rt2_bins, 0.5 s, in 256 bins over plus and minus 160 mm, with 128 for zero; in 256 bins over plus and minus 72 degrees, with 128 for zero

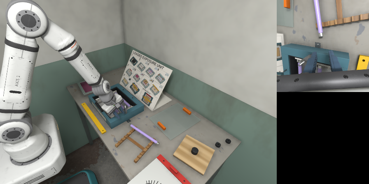R 498 0 99, 34 -5 -94, -91 -25 -31, 29. Base. Camera 273 -589 735, 40 68 -61, 86 -52 -1

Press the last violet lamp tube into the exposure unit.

0 150 45 121 138 118 130 189 128 128 128
